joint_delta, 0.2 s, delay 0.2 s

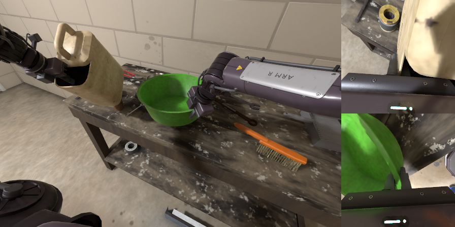R joints 115 -8 -119 64 -44 30 40, 583 168 998, 17 35 -92, -65 -66 -38, 10. L joints 50 113 -38 92 -66 15 -70, 431 638 1112, 58 10 -81, 39 -91 16, 3. Torso joints 693. Head 26 41. Camera 132 43 1411, 67 32 -67, 44 -90 0

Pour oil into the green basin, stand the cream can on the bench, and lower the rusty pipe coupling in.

R591613534678466512530490 L569498498564560538496497 E500500
